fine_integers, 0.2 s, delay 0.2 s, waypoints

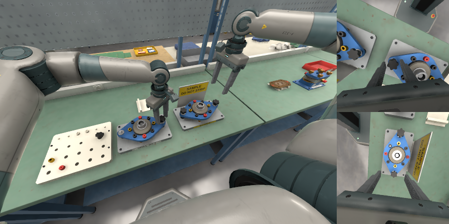R 500 -430 193, 0 0 -100, 100 0 0, 84. L 494 -118 68, 0 0 -100, -53 85 0, 50. Base. Camera 130 -29 530, 63 -22 -74, -33 -95 0
50048,-43011,19330,-22223,-22186,-47,8441,49358,-11768,6821,-8625,30191,-52,5049,0,0,0

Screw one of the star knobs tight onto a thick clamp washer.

50049,-42966,19345,-22189,-22222,-4,8441,49345,-11735,6883,-15248,27477,-51,5049,-3,42,1
